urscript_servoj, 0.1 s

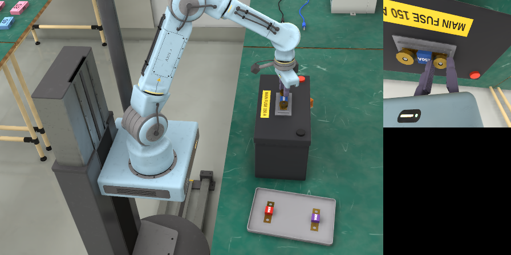R joints -46 23 -28 105 -4 65 -29, 483 196 228, 0 0 -100, -40 92 0, 25. Torso joints 505. Base. Camera 491 -1080 1222, -19 72 -67, 98 17 -9
servoj([-0.8108, 0.4075, -0.4954, 1.8327, -0.0735, 1.1284, -0.5001])
rq_move(167)
set_torso([0.505])
set_base([0.000, 0.000, 0.0000])

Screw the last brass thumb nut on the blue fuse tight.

servoj([-0.9027, 0.4466, -0.6358, 1.8115, -0.0011, 1.1597, -0.0992])
rq_move(255)
set_base([0.000, 0.000, 0.0002])
